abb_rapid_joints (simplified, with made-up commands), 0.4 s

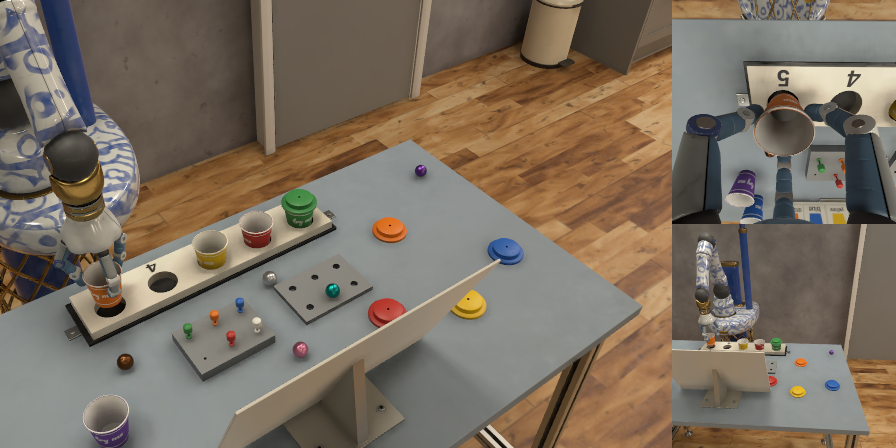R joints 2 14 4 134 -2 32 -57, 377 10 92, 0 0 -100, 48 88 0, 52, tips 0 -33 146, 29 17 146, -29 17 146. Torso joints 581. Base. Camera 1251 -184 949, -59 46 -66, 59 81 4
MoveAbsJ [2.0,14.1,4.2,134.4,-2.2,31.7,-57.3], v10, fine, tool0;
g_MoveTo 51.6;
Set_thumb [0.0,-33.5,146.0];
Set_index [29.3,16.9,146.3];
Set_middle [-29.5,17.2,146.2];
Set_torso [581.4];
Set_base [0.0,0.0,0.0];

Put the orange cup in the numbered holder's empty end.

MoveAbsJ [1.9,14.6,4.1,134.3,-2.3,31.0,-57.3], v10, fine, tool0;
g_MoveTo 36.1;
Set_thumb [0.0,-29.3,145.1];
Set_index [25.5,14.0,145.2];
Set_middle [-25.2,14.9,145.2];
Set_base [0.0,-0.1,0.0];
